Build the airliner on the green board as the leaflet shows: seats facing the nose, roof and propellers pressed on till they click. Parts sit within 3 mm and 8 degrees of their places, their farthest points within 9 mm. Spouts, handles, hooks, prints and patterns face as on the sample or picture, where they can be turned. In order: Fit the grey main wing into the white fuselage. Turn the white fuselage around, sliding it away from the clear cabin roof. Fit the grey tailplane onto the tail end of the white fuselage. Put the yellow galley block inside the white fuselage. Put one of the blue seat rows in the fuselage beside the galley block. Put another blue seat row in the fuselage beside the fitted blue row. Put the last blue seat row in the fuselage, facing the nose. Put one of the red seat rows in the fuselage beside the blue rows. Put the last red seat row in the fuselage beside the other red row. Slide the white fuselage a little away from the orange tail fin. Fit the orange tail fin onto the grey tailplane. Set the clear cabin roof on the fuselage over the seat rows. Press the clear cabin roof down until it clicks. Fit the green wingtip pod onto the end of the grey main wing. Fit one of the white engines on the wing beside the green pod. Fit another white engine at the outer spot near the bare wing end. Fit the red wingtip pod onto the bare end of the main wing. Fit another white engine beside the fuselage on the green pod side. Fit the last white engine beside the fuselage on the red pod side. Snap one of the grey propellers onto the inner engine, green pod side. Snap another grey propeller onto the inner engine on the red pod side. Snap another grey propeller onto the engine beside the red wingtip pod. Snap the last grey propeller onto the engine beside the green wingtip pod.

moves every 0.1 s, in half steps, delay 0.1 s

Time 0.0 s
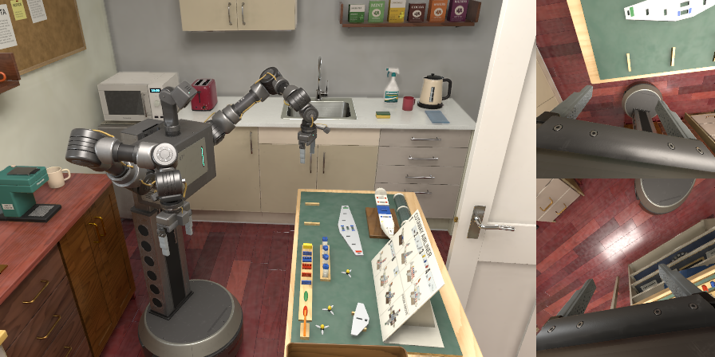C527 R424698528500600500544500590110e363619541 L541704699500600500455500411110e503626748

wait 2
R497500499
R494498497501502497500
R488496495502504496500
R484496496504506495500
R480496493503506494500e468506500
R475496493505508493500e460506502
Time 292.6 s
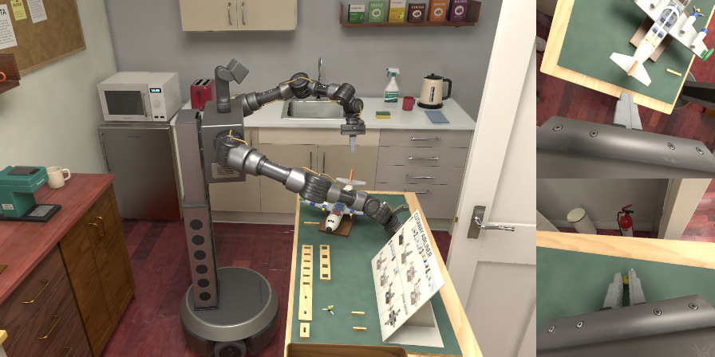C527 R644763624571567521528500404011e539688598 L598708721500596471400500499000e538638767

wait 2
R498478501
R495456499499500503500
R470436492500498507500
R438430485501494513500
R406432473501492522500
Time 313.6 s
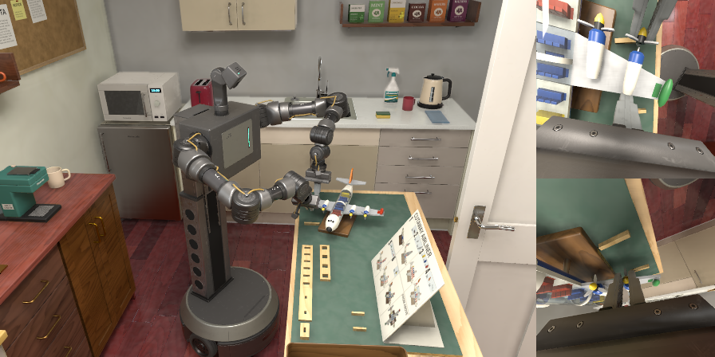C527 R541745655525574562407501537011e476692574 L551745677494599485407500537000e579655738

R504500511
R504500511
R503500510
R501500506
hold
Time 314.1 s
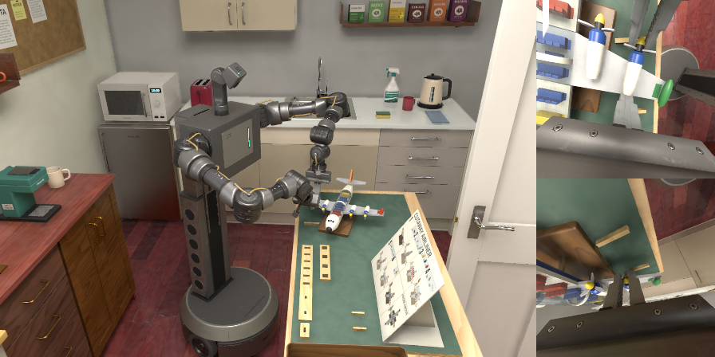C527 R542746657525575562407501537011e477692575 L551745677494599485407500537000e579655738

R501498502503498501500
hold
hold
R501500506 L497498495498502501500
R502500511 L497498490
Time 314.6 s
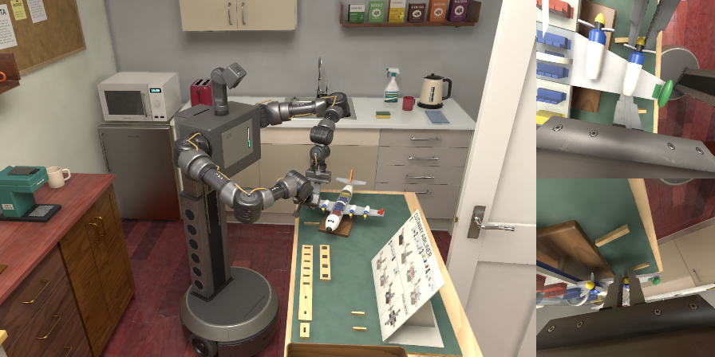C527 R543746657525574562407500537011e478692575 L551745677494599486407500538000e579655738

R504500514502500499500 L495498487496500500500
R504498519503498498500 L493498483494500501500
R506498522505498497500 L491496480
R506498527 L491494477492502502500
hold
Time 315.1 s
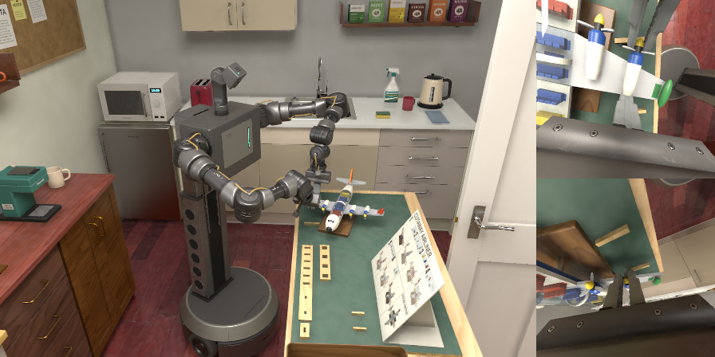C527 R543746658525574562407500537011e478692576 L551745677495599486407500538000e579655738

hold
hold
R504498519 L493498483492500502500
R503498512503498498500 L497498490495500503500
R500500507 L499500498497500502500
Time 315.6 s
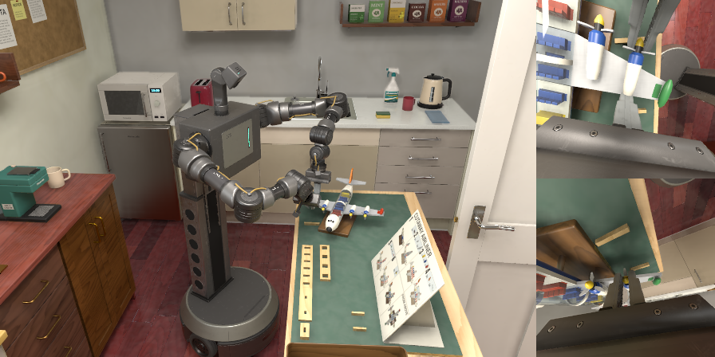C527 R543745658525574562407500537011e478692575 L551745677495599486408501538000e579655738

R499500503500500500500 L501500506498500501500
R498500501 L502502508
L502500508
hold
hold
